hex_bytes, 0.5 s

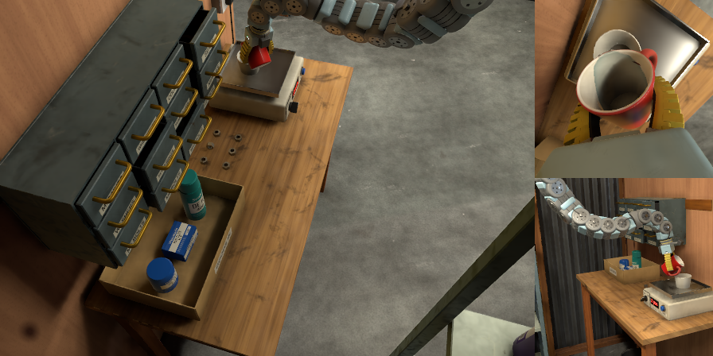R -45 1015 1228, -11 98 19, 87 0 49, 73. Base. Camera 1222, 0 82 57, 100 1 0

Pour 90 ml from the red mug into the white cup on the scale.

7877FC8448015697FF5A5800800800
